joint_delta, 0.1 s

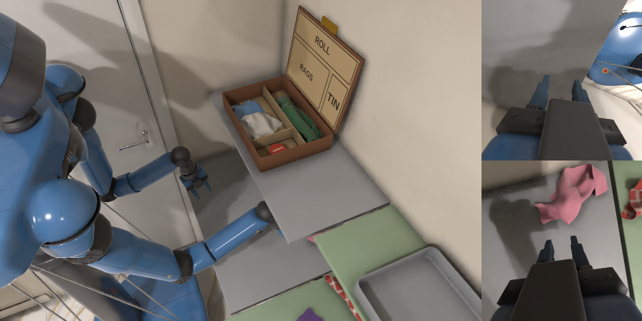R joints -8 18 87 -4 -76 8, 651 -152 90, 50 0 -87, 0 -100 0, 35. L joints -12 -11 129 3 -105 -67, 385 142 102, 20 -9 -97, -96 -19 -18, 46. Torso joints 664. Base. Camera 303 -669 1196, 20 63 -75, 93 -36 -5

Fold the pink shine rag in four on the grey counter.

R496512481499501504496 L500500499500500500500
